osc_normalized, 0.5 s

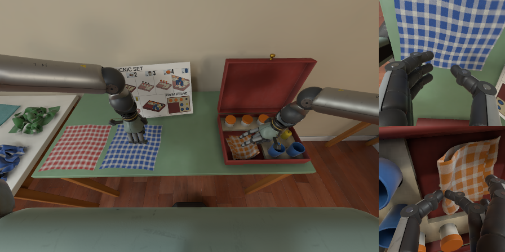R 463 -345 54, 1 18 -98, 0 98 18, 0, tips 0 -6 145, 23 78 145, 0 11 146, -23 78 145. L 465 227 113, -1 0 -100, 100 0 -1, 30, tips 0 25 145, 23 -22 146, 0 -23 147, -23 -23 147. Base. Head 0 54. Camera 128 -1 668, 58 0 -81, 0 -100 0

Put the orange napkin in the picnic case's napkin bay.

[0.003, -0.044, -0.097, -0.076, -0.009, -0.009, 1.00, 0.000, 0.000, 0.000, 0.000, 0.000, 0.000, 0.000, 0.000, 0.000, 0.000, 0.000, 0.000, 0.000, 0.000, 0.000, 0.000, 0.000, 0.000, 0.51, 0.000, 0.000, 0.000, 0.000, 0.000, 0.000, 0.000, 0.000, 0.000, 0.000, 0.000, 0.000, 0.000, 0.000, 0.000, 0.000, 0.000]
